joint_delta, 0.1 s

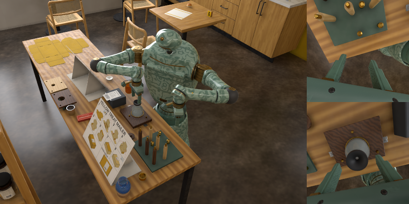R joints 105 36 -82 134 -123 118 92, 364 -112 160, 0 0 -100, -55 -84 0, 74. L joints 119 50 -91 112 143 -119 41, 480 223 211, -1 1 -100, -88 -48 0, 50. Torso joints 211. Base. Camera 1548 557 1292, -69 -32 -65, -45 89 4

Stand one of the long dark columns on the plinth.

R530542528484529533510500 L495409509420502496469500 B500500500
